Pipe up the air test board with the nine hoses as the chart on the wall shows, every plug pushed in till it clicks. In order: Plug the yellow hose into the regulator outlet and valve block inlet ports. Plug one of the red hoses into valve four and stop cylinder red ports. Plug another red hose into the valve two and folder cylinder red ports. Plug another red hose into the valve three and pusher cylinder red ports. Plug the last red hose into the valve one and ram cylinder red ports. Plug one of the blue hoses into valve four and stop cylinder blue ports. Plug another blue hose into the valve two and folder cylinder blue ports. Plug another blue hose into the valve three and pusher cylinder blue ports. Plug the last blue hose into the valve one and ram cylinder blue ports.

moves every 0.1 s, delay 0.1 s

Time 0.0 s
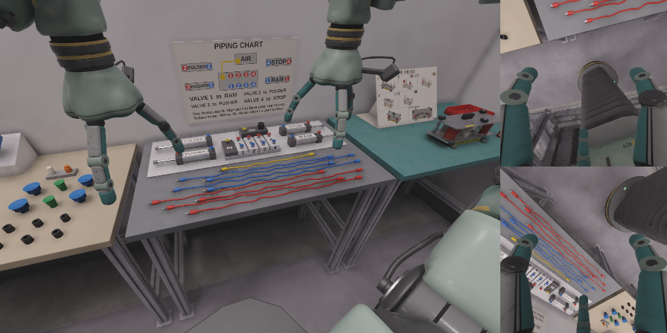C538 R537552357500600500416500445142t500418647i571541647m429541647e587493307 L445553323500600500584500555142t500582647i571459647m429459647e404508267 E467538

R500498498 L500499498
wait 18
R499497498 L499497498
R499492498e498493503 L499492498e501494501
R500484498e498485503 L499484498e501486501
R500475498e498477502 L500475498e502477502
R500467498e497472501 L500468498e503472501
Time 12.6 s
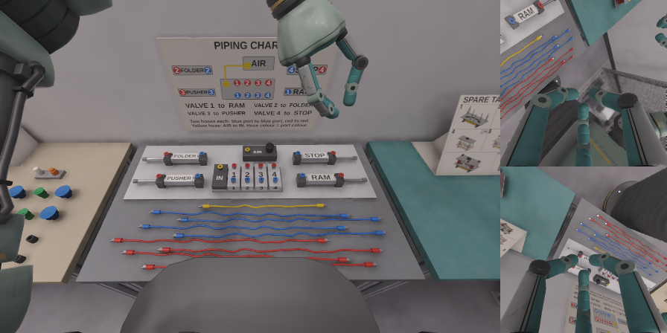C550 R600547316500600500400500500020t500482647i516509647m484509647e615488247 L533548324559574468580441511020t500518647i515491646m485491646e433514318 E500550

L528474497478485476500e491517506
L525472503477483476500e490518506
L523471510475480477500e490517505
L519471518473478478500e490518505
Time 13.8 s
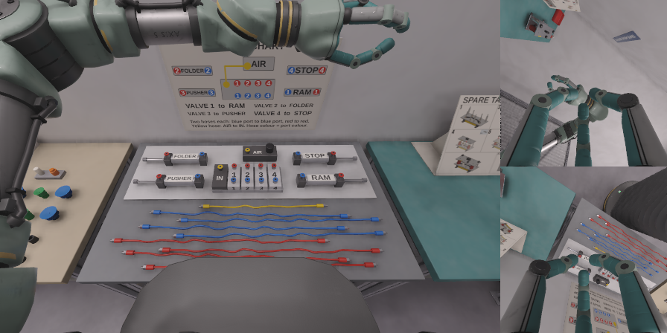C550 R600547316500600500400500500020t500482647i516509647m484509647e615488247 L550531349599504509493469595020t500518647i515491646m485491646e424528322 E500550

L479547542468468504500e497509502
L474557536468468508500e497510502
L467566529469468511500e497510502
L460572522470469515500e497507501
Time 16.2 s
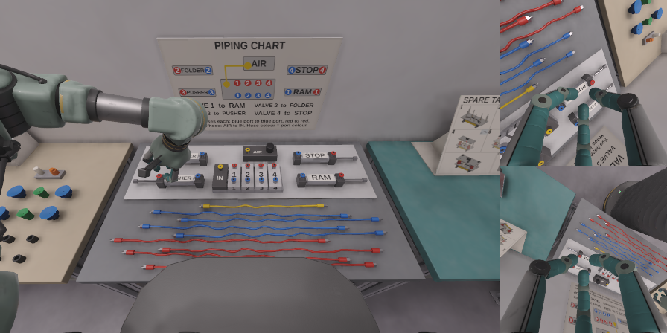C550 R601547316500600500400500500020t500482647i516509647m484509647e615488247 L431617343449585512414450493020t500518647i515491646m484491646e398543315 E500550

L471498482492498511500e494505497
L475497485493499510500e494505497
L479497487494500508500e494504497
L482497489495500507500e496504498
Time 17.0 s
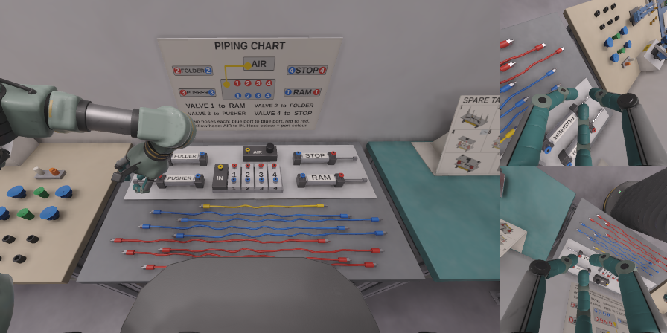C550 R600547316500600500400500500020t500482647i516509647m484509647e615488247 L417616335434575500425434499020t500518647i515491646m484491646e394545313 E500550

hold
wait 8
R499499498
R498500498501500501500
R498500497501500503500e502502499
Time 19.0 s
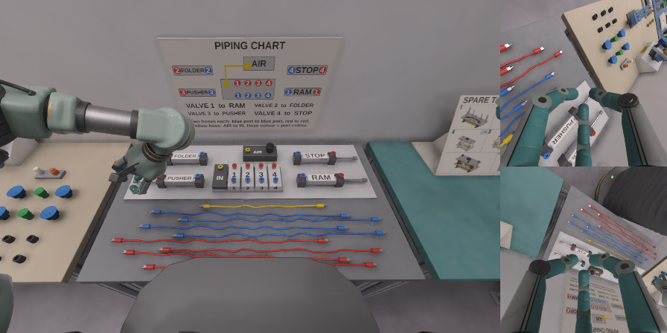C550 R597550314483598507401483501020t500482647i516509647m484509647e620492239 L416615334433575500425433500020t500518647i515491646m484491646e394545313 E500550

R487503495508503518500e512514483
R484503496509503519500e512517482
R482502497510504521500e513519481
R481500499510505522500e514522482
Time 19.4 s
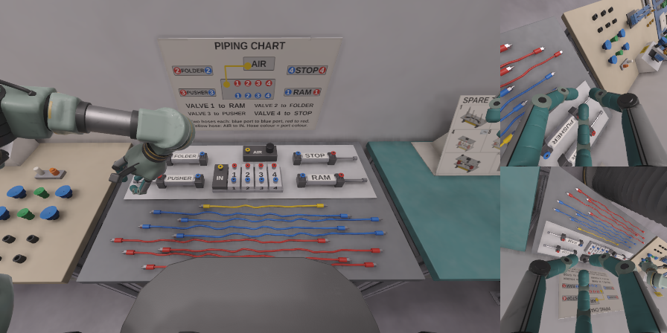C550 R593551313467593516406466502020t500482647i516509647m484509647e623496234 L416615334433575500425433500020t500518647i515491646m484491646e394545313 E500550

R480499501511506524500e516525482
R480498504512507526500e517529484
R480499507512507528500e518533486
R481501510512508528500e518536490
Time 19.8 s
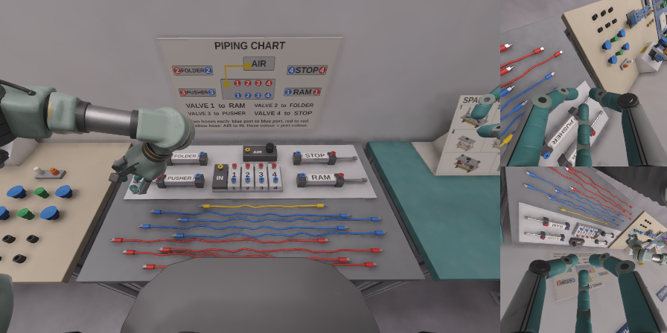C550 R586551315445578529418442501020t500482647i516509647m484509647e628504227 L416615334433575500425433500020t500518647i515491646m484491646e394545313 E500550

R484504514512509527500e518539494
R487508518511510526500e518542499
R489515522510511524500e518545504 L499499500
R490522525509511522500e517547510
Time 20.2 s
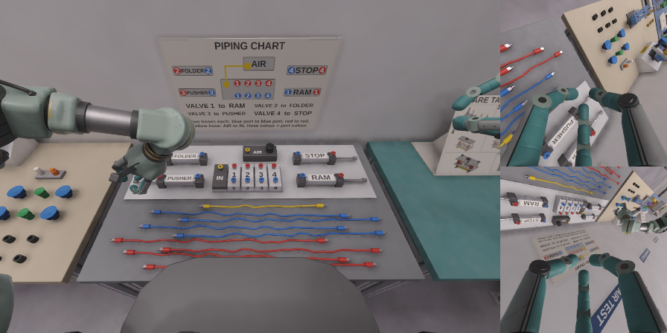C550 R581552320428553545440420499020t500482647i516509647m484509647e633516223 L416615334433575500425433500020t500518647i515491646m484491646e394545313 E500550

R490530528508512519500e516548514
R489539529506513516500e514549519
R486547529504513512500e511549526
R482554527501513509500e509549528
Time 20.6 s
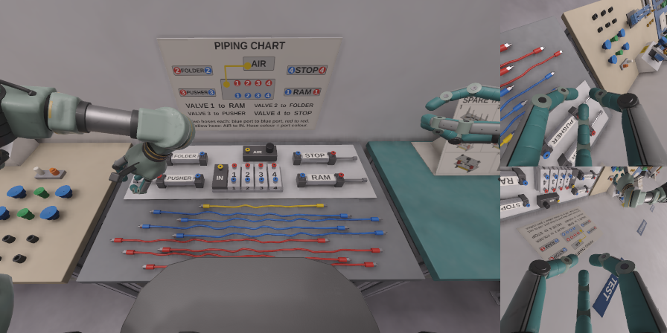C550 R577562331425528560463407497020t500482647i516509647m484509647e639536229 L416615335433575500425433500020t500518647i515491646m484491646e394545313 E500550

R477560525499512506500 L499499498
R472564522497512504500
R468566519495511501500
R467564516493511498500
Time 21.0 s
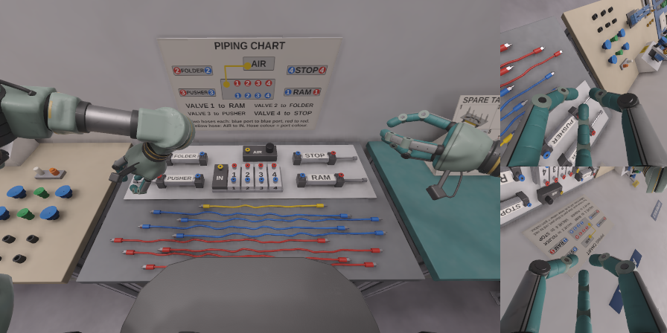C550 R570582340432523570470405503020t500482647i516509647m484509647e641551240 L416615334433575500425433500020t500518647i515491646m484491646e394545313 E500550

R469559515492512496500
R475551517491513494500
R482543520489514493500
R491533524488516493500
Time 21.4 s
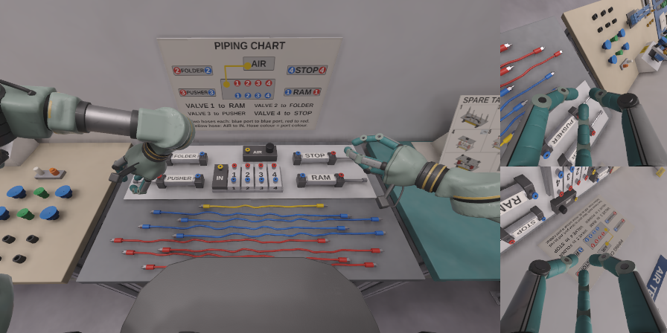C550 R561602346443532576468407515021t500482647i516509647m484509647e638563253 L416615334433575500425433500020t500518647i515491646m484491646e394545313 E500550

R498523527486518493500e487519538
R505516527485519493500e486517536
R508509524484518493500e486514533
R509506519483517494500e487512530
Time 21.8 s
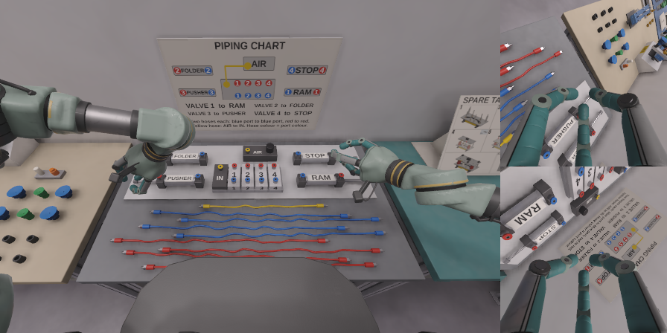C550 R561610356461548579466413536021t500482647i516509647m484509647e635569264 L416615334433575500425433500020t500518647i515491646m484491646e394545313 E500550

R508502513482514495500e486508529
R505500508481512496500e486508528
R501498501480509496500e486507527
R497497495479505496500e484506528
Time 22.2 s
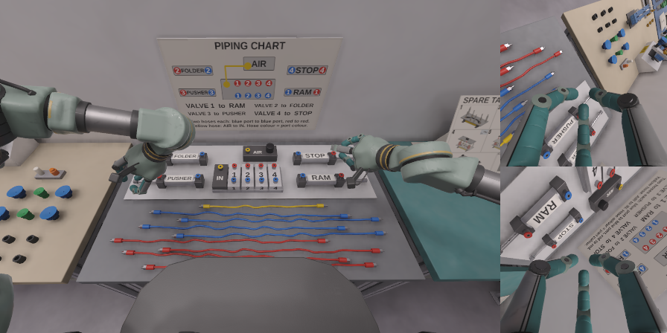C550 R564612360477565572469425558021t500482647i516509647m484509647e631571273 L416615334433575500425433500020t500518647i515491646m484491646e394545313 E500550

R494495490478502495500e485505527
R491492485478498495500e484503527
R488490481479494495500e483504526
R485487478480490496500e483504525
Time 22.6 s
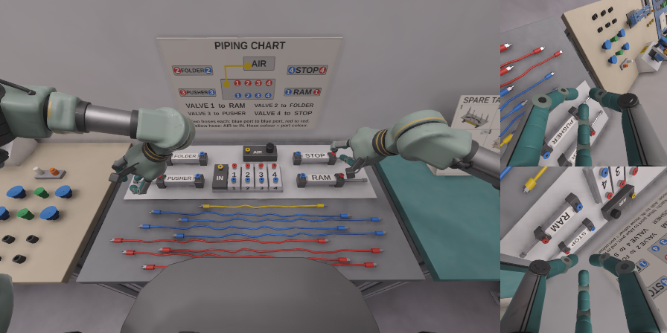C550 R563611357482582555467443575021t500482647i516509647m484509647e626572280 L416615334433575500425433500020t500518647i515491646m484491646e394545313 E500550

R484485476480487496500e482504525
R483483475481484495500e482501526
R483481474483480495500e480501526
R482481473484476493500e479500527
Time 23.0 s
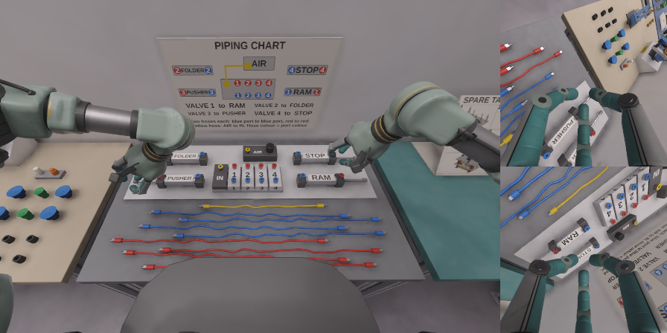C550 R558608350480591535455459580021t500482647i516509647m484509647e622573286 L416615334433575500425433500020t500518647i515491646m484491646e394545313 E500550

R480485473485471491500e476497530
R478492474486466486500e471491535
R480503478487465482500e471486535
R485512483490469480500e473483531
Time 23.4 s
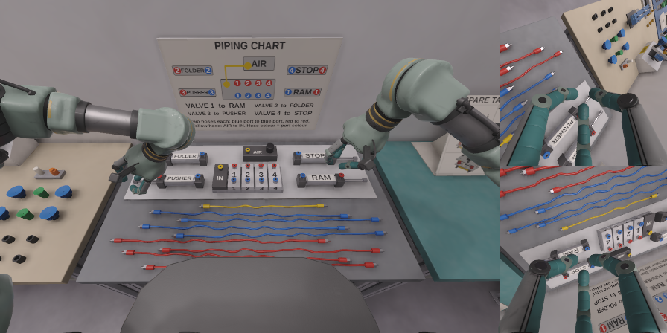C550 R552603341482597513430478567021t500482647i516509647m484509647e616572295 L416615334433575500425433500020t500518647i515491646m484491646e394545313 E500550

R493517489492476480500e476482526
R498518491494481481500e480482521
R503517493495484481500e483482518
R506515494496486482500e484482516
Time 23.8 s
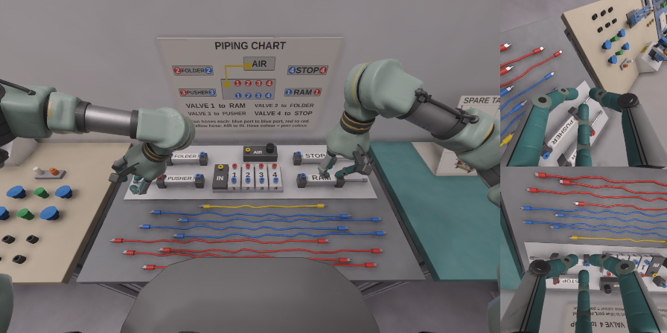C550 R550609335505600499409505540021t500482647i516509647m484509647e607564305 L416615334433575500425433500020t500518647i515491646m484491646e394545313 E500550

R509513495497487482500e483484515
R511511496497488483500e484486513
R513510496497488483500e485484512
R514508497497490484500e488484510
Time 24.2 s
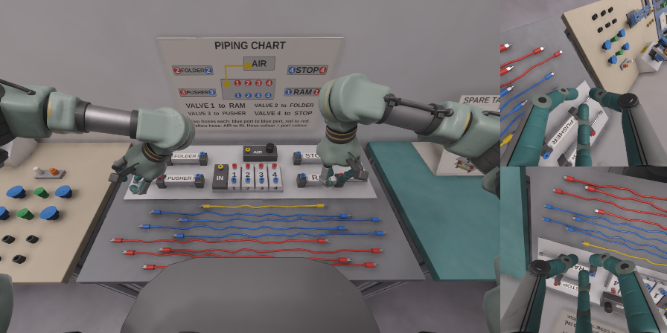C550 R553613334523597497407523527021t500482647i516509647m484509647e603560308 L416615334433575500425433500020t500518647i515491646m484491646e394545313 E500550

R515506498497490484500e487484510
R516504498497491485500e487487509
R517502499497492486500e490487507
R516501499498493487500e490487507
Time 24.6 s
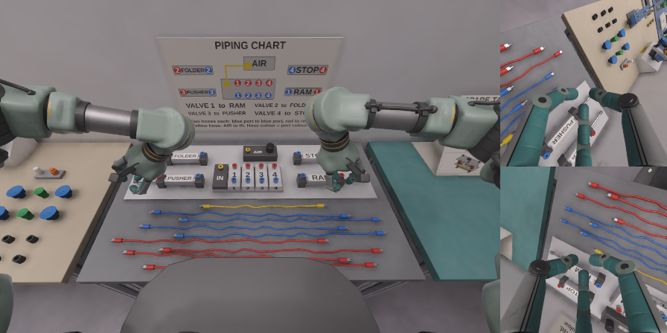C550 R558616334541591497410541515021t500482647i516509647m484509647e599554311 L416615334433575500425433500020t500518647i515491646m484491646e394545313 E500550

R516500499498494488500
R515499500498494488500
R515498500498495489500
R514498500498495490500
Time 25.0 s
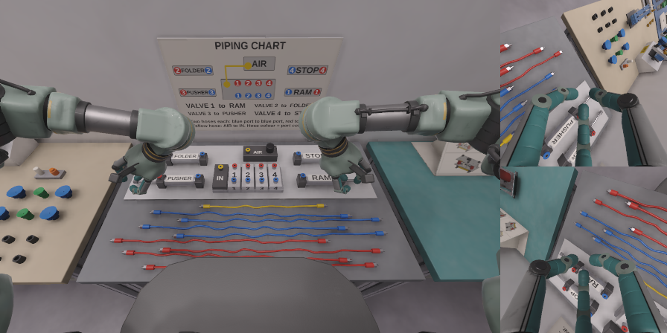C550 R565616334555583499417555506021t500482647i516509647m484509647e596549313 L416615334433575500425433500020t500518647i515491646m484491646e394545313 E500550

R513497500499496492500e494490503
R511497500499497493500e494492503
R509497499499498494500
R508497499499498495500
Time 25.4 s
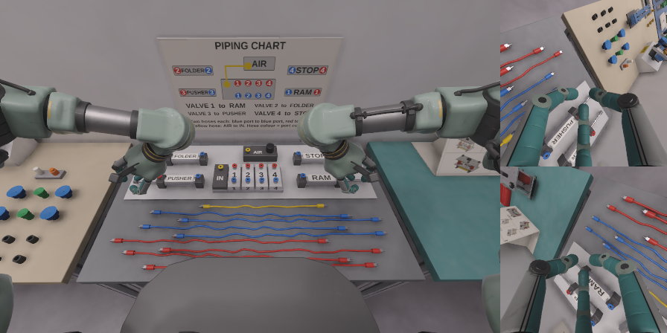C550 R569616334563578500422563502021t500482647i516509647m484509647e595546314 L416615334433575500425433500020t500518647i515491646m484491646e394545313 E500550

R506497499499498496500
R505498499500499497500
R502498499500499498500
hold
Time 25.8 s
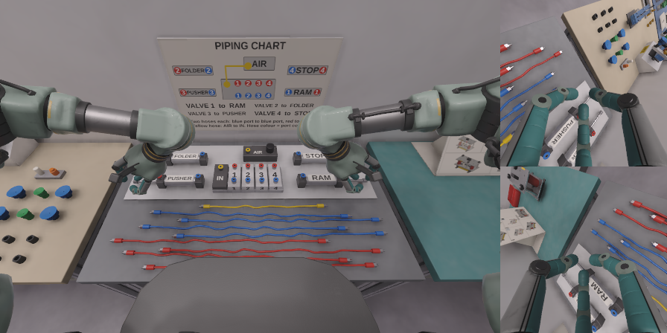C550 R571615335566575500425566500021t500482647i516509647m484509647e594545314 L416615334433575500425433500020t500518647i515491646m484491646e394545313 E500550

hold
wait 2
R501499499
hold
R502499499
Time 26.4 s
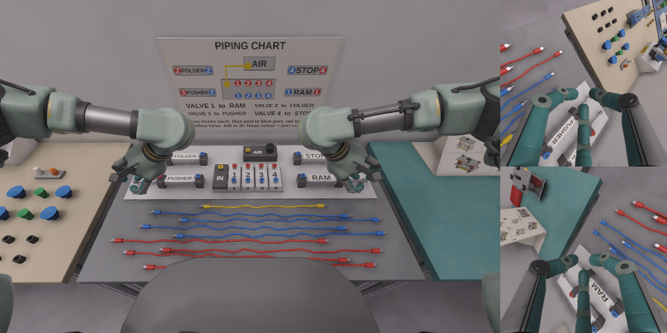C550 R571615335567574501426567499021t500482647i516509647m484509647e594545314 L416615334433575500425433500020t500518647i515491646m484491646e394545313 E500550

hold
hold
hold
R502499501 L510498500500501500500
R504499503e499499500 L522497502e524492513
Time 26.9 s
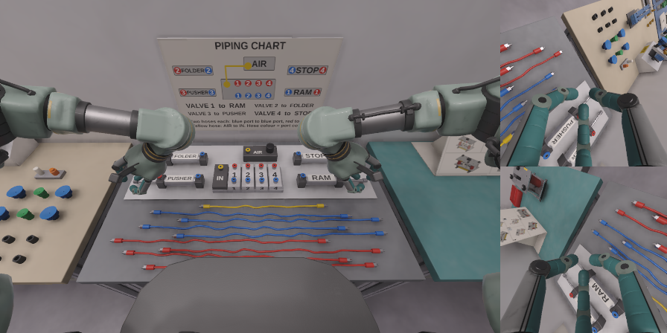C550 R572615335567574501426567499021t500482647i516509647m484509647e594545314 L416615334433575500425433500020t500518647i515491646m484491646e394545313 E500550

R507500507e502499499 L540495504500503501500
R509501510e502501499 L553493506500504501500
R510503511e502506499 L562494507500505500500
R511504511500499500500 L564496508500504500500
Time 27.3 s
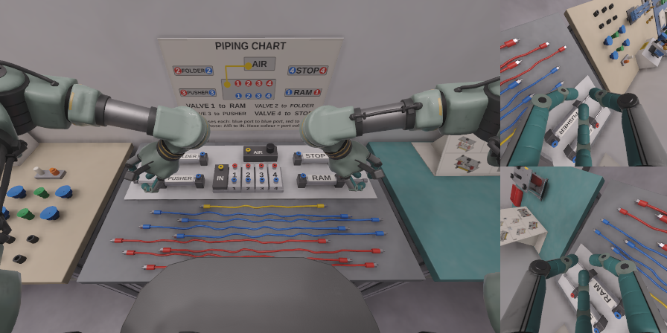C550 R574616337567574500426567499021t500482647i516509647m484509647e595545314 L427615335433574501426433502020t500518647i515491646m484491646e405542318 E500550

R509506510 L564501507500504500500
R508507510 L562507506500504500500
R506510508 L558518506500505500500e557523512
R506512506500499500500 L553529505500505499500
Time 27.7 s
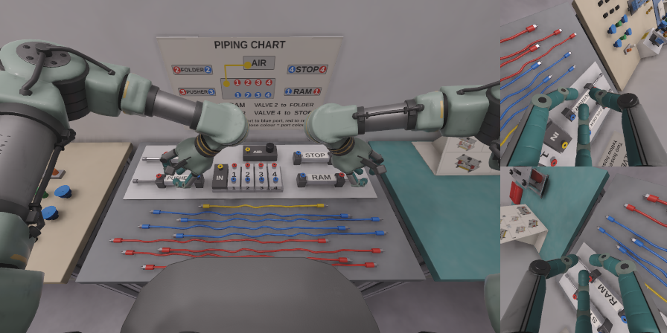C550 R577618341567574501426567499021t500482647i516509647m484509647e596548313 L450614339433574505427432506020t500518647i515491646m484491646e429541325 E500550

R505513504 L545540505500505499500
R503515503 L536549504500505499500
R501515502501499500500 L525556502500505500500
R500514501 L516558500e518561494
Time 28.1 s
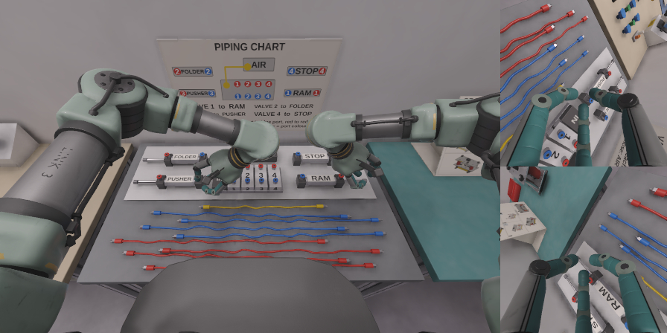C550 R578624343567574501426567498021t500482647i516509647m484509647e597554313 L465629341433574508427433510020t500518647i515491646m484491646e443558326 E500550

R499513500 L508556499501504499500e508561491
R499512500 L503551498501503499500
R499509499 L500541499
R499507499 L499531499
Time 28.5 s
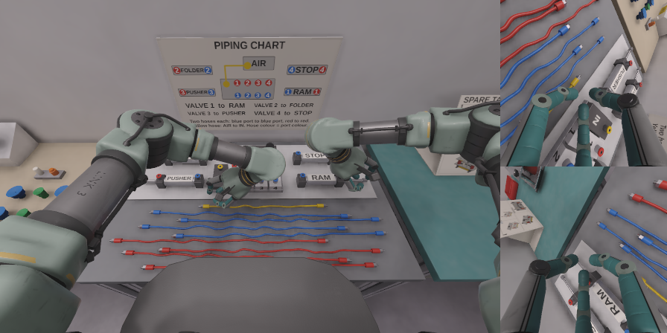C550 R579628344567574502426567498021t500482647i516509647m484509647e597557312 L468647341433574511427433513020t500518647i515491646m484491646e445574323 E500550

L499519499
hold
hold
hold
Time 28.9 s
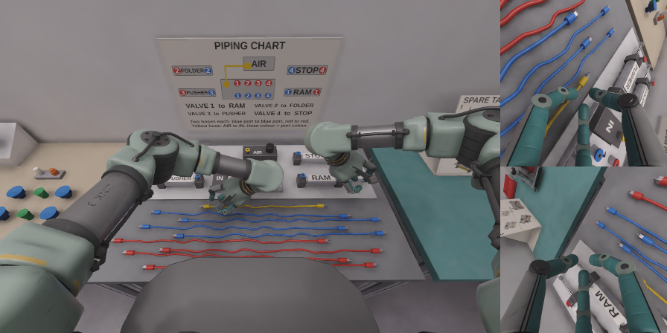C550 R579630344567574502426567498021t500482647i516509647m484509647e597559312 L468654341433574511427433513020t500518647i515491646m484491646e446579321 E500550

L499499498
hold
hold
hold
R498498499
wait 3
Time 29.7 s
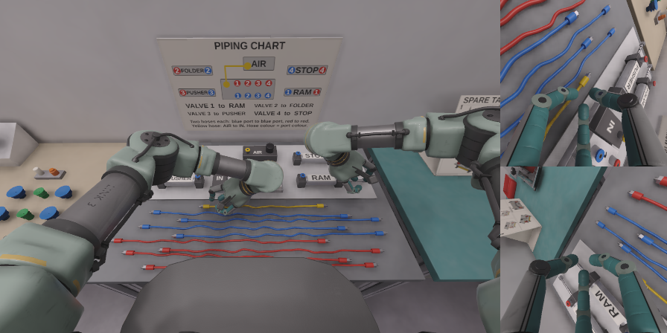C550 R579630344567574502426567498021t500482647i516509647m484509647e597559312 L468654341434574511427433513020t500518647i515491646m484491646e445579321 E500550

hold
L486501501500501500500
L473504502
L462507504500502499500
L461508504500502499500
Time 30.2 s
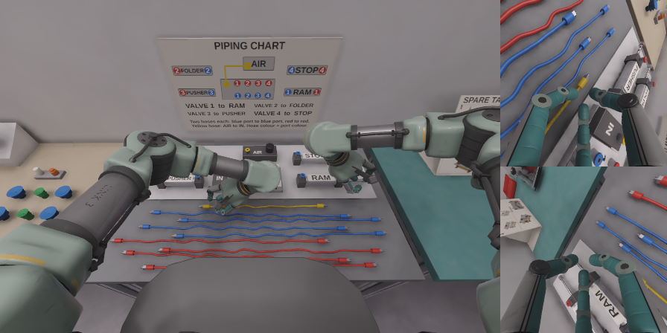C550 R578630344567575502426567498021t500482647i516509647m484509647e596559313 L463655342434574512427433514020t500518647i515491646m484491646e439580321 E500550

L471511503e473515493
L484513500e486518492
L495512498e498516494
L499508496e501510496
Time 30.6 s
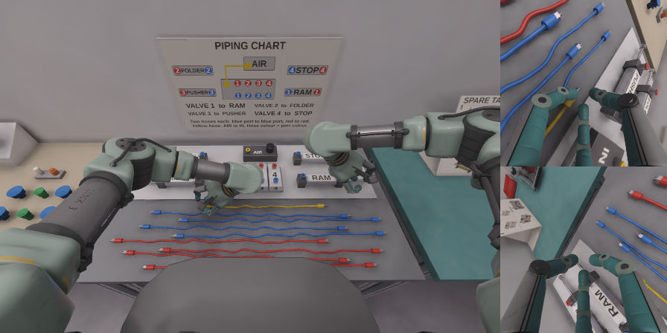C550 R579630344567574502426567498021t500482647i516509647m484509647e597559312 L455659343435575513427433515020t500518647i515491646m484491646e433584319 E500550

L500503490e500505498
L499501484
L499499479
L498499479
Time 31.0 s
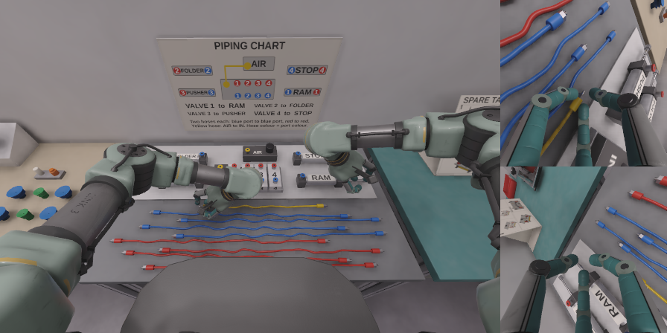C550 R579630344567574502426567498021t500482647i516509647m484509647e596559312 L455661341434574513427433515020t500518647i515491646m484491646e432585319 E500550

L499498484
L499498492
L500498503
L500499511
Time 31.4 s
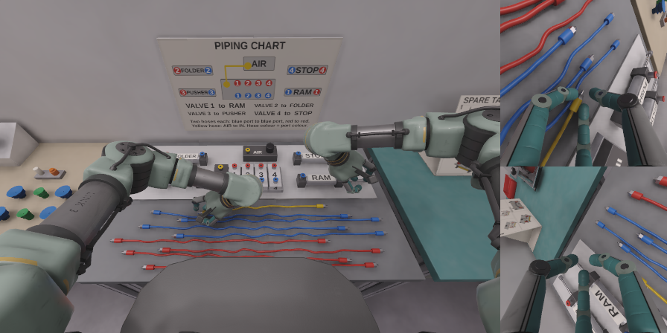C550 R579630344567574502426567498021t500482647i516509647m484509647e597559313 L455661336435574513427433515020t500518647i515491646m484491646e432584319 E500550

L500499517
L499499517
L499496513
L501492506
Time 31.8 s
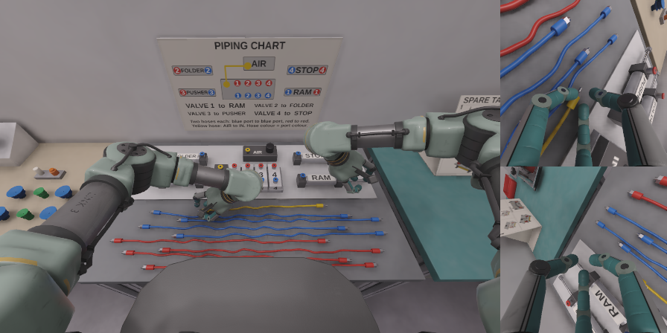C550 R579630344567574502426567498021t500482647i516509647m484509647e597559312 L455661341434574513427433515021t500518647i515491646m484491646e433585319 E500550

L512485500501496500500
L524480497501492500500
L534481496500491500500
L535485495
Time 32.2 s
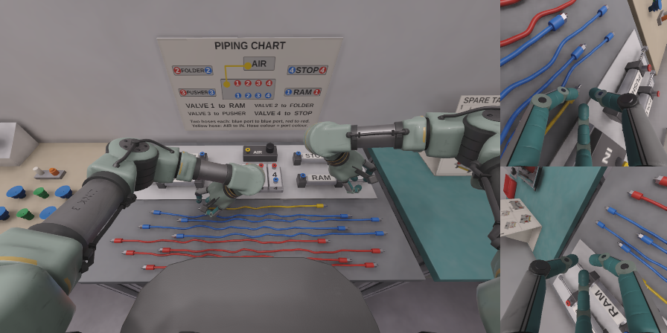C550 R579630344567574502426567498021t500482647i516509647m484509647e597559313 L458658342434574511427433512021t500518647i515491646m484491646e436582321 E500550

L526491496
hold
hold
hold
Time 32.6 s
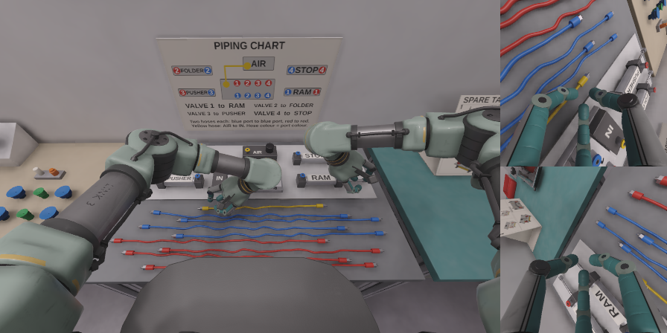C550 R578630344567575502426567498021t500482647i516509647m484509647e596559312 L467654341433574507426433508021t500518647i515491646m484491646e445578322 E500550

hold
hold
L492505500
L486511501501499500500e488516495
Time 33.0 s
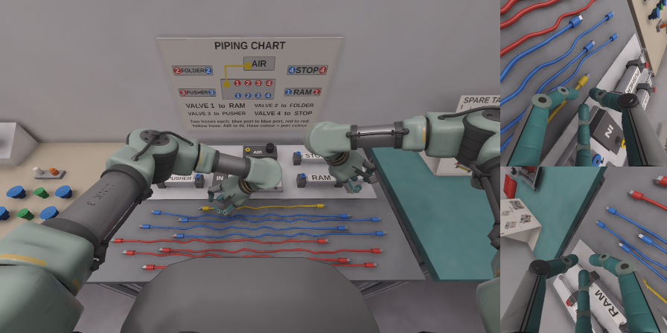C550 R579630344567574502426567498021t500482647i516509647m484509647e597559313 L468654341434574507426433509021t500518647i515491646m484491646e446578322 E500550

L482517501
L485518501501498500500
L490516500
L495512500
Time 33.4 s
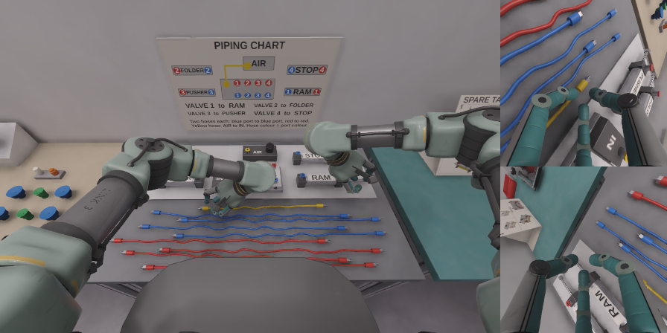C550 R579630344567574502426567498021t500482647i516509647m484509647e597559312 L463659341433574507426433507021t500518647i515491646m484491646e442583320 E500550

L498508499
L500505499t500496500i497502500m503502500
L500503499t500495500i497503500m504502500
L499503498t500495500i496503500
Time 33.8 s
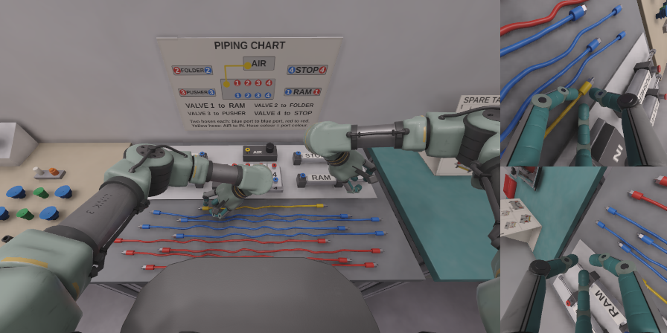C550 R579630344567574502426567498021t500482647i516509647m484509647e597559313 L462663342433574506426433507017t500517647i515492646m485492646e442587319 E500550

Lt500495500i496502500m504502500
Lt500495500i496501500m504502500
L498501499t500495500i495501500
L498500499t500500499i495501500m504502500
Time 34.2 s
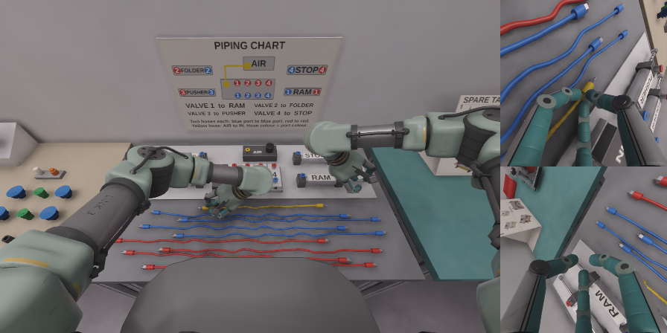C550 R579630344567574502426567498021t500482647i516509647m484509647e596559313 L462663342433574506426433507008t500512647i512495646m489494646e442587319 E500550

L499495499t500501499i495502500m504502500
L498489499500500499500i494502499m504502500
L498481499500500495500i493502499m506502500
R497498498 L498475499500500490500i492503499m507503499
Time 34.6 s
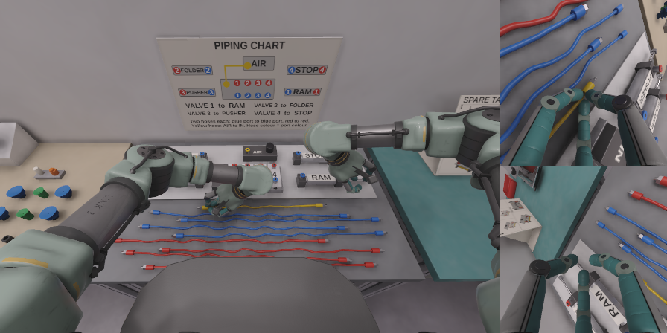C550 R579630344567574502426567498021t500482647i516509647m484509647e596559313 L462662342433574507426433507006t500512646i510496648m490495648e441586319 E500550

R489496498 L499474499500500483500i492503498m507503498
R477495497 L498476499500500479500t500499500i493502497m506502497
R460495497e468498517 L498478499500500476500t500491496i484507490m515507491
R446498497 L498480499500500475500t500482490i473513479m527513480
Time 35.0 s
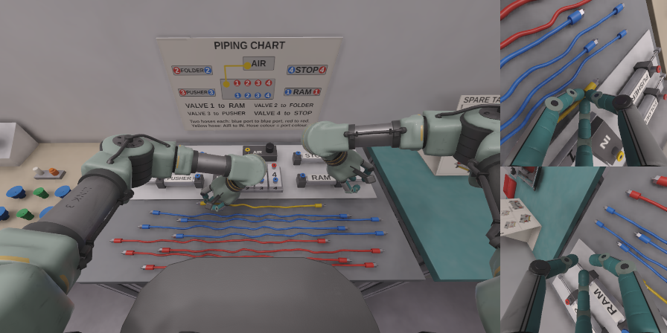C550 R575629344567575502426567498021t500482647i516509647m484509647e592557315 L462654341448585506415448507003t500511646i508498649m491497649e426580320 E500550

R439505497 L499482499500500475500t500480488i469515475m531515475e450506485
R440514497 L499483499500500475500t500484490i470513476m530514477e454510482
R448529496 L499485499500500476500t500484490i469513475m530514476
R458540496500499500500 L500486499500500477500i468514474m531514475
